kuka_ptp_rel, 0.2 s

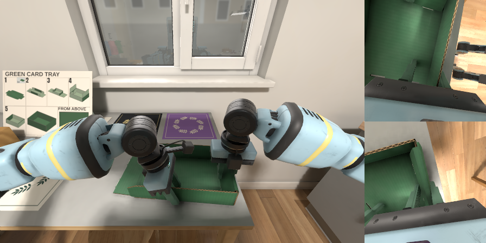R joints 120 32 -77 100 86 -100 72, 531 -137 808, 1 0 -100, -9 -100 0, 25. L joints 120 28 -82 106 93 -77 -17, 482 19 797, -4 -34 -94, -100 8 1, 43. Torso joints 252. Base. Head 0 31. Camera 248 0 1175, 85 0 -52, 0 -100 0

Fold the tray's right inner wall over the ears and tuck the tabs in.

R: PTP_REL {A1 -0.18, A2 0.60, A3 0.14, A4 0.58, A5 -0.25, A6 0.37, A7 -0.52}
R: GRIP(16.2)
L: GRIP(42.9)
